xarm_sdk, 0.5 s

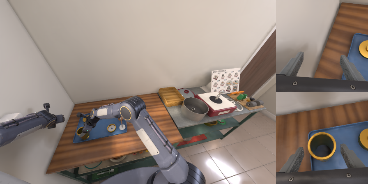R 485 304 104, 7 66 -75, 99 -10 0, 78. L 532 462 191, 53 37 -77, 28 -93 -25, 78. Base. Camera 57 -16 755, 75 -17 -64, -21 -98 0
right.set_servo_cartesian([484.6, 304.4, 103.7, 180.0, -41.7, 84.2])
right.set_gripper_position(603)
left.set_servo_cartesian([531.6, 462.1, 191.5, -161.8, -36.2, 5.7])
left.set_gripper_position(603)
base.move(0.0, 0.0, 0.0)

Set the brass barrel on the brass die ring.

right.set_servo_cartesian([486.1, 324.3, 80.6, 179.9, -41.8, 84.3])
left.set_servo_cartesian([531.6, 461.9, 191.5, -161.8, -36.2, 5.7])
base.move(-0.1, 0.1, 0.0)
